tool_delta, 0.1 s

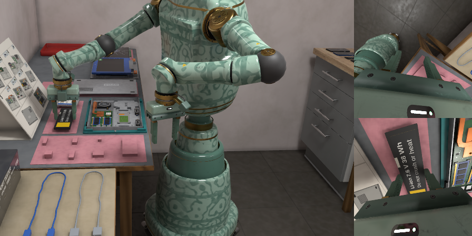R -399 621 1397, 1 100 0, 99 -1 13, 57. L -12 551 1111, 0 100 1, -88 0 -47, 60. Base. Camera 1446, 2 40 92, 100 -5 0

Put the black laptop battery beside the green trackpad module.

R501500500500500500496 L500500500 B500500500
